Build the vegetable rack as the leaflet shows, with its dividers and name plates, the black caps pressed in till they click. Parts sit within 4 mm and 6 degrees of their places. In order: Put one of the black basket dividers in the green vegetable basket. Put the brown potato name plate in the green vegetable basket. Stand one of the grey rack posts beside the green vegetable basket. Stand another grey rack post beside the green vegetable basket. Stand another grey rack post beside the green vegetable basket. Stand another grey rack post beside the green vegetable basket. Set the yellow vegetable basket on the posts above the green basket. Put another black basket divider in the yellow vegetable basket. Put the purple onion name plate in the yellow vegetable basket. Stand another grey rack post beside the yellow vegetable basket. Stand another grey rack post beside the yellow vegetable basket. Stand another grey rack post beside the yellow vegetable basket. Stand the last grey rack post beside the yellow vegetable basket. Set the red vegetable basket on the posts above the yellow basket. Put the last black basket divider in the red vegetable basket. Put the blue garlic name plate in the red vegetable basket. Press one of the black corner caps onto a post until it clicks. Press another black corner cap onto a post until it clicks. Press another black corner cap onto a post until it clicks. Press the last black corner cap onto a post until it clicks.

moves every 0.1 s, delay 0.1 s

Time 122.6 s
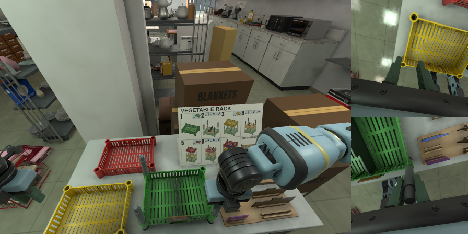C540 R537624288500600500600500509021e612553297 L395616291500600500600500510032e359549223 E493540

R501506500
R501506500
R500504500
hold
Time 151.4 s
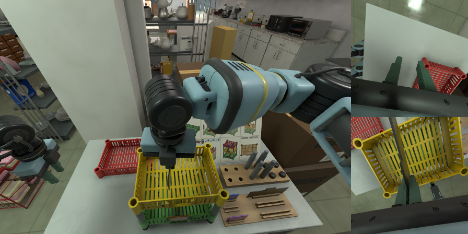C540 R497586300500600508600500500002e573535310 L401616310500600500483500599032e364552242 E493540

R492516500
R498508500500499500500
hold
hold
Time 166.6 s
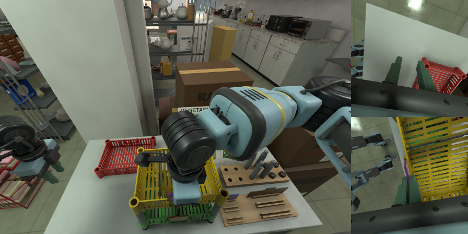C540 R506597285499600500491500600003e581540310 L401617311500600500483500599032e364552242 E493540

R499506500500500498500
R500506500
R500505500
R500505500
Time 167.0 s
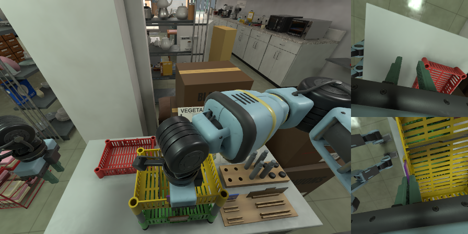C540 R506599285502600500491500600003e578541310 L401617311500600500483500599032e364552242 E493540

R500506500
R500506500
R500506500
R500505500
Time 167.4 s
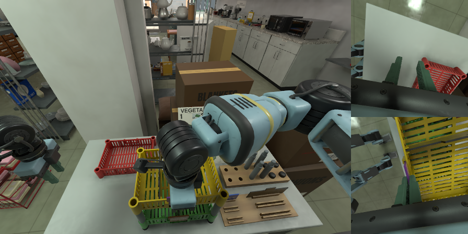C540 R506602285501600500491500600003e578543310 L401617311500600500483500599032e364552242 E493540

R500504500
hold
hold
R500500500
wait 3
R500500500500500500537
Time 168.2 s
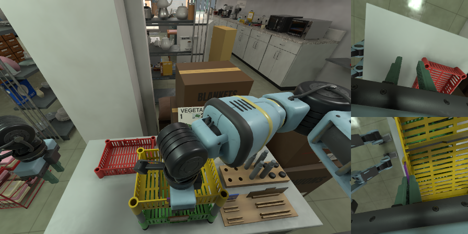C540 R506603285501600500491500600003e578543310 L401617311500600500483500599032e364553242 E493540

hold
hold
hold
hold
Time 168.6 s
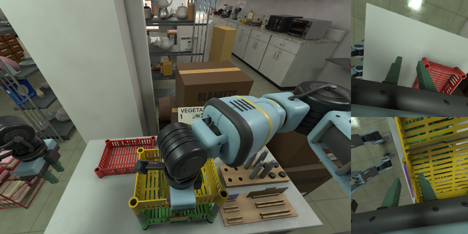C540 R506603285501600500491500600040e578543310 L401616311500600500483500599032e364552242 E493540

hold
R500498500
R500490500
R501481501
R508476504500502500500
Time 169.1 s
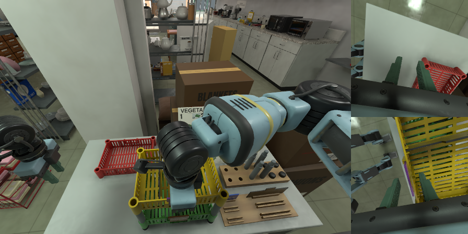C540 R506601285501600500491500600040e578542310 L401617311500600500483500599032e364552242 E493540

R518476509500505500500
R531487515500508500500
R542499520500510500500
R547506523500512501500
